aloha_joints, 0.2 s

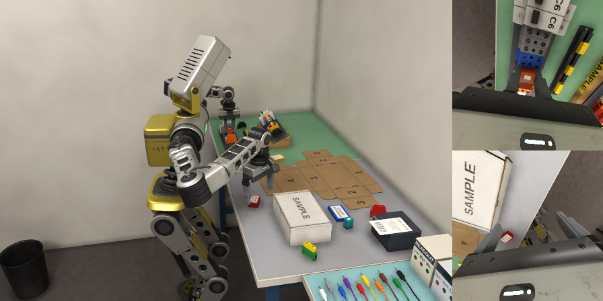R joints 108 79 -90 130 -76 101 -86, 310 -301 176, 0 0 -100, -67 -74 0, 110. L joints 82 124 -91 122 90 -81 -81, 187 513 68, 0 1 -100, 98 19 0, 27. Torso joints 397. Base. Camera 261 -1443 896, -5 90 -44, 100 3 -4
[1.425, 2.157, -1.584, 2.121, 1.563, -1.414, -1.420, 0.24, 1.877, 1.385, -1.564, 2.267, -1.327, 1.767, -1.496, 1.00, 0.397, 0.000, 0.000, 0.000]

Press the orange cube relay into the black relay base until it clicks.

[1.419, 2.142, -1.609, 2.103, 1.563, -1.391, -1.425, 0.15, 1.875, 1.379, -1.566, 2.266, -1.330, 1.764, -1.491, 1.00, 0.397, 0.000, 0.000, 0.000]
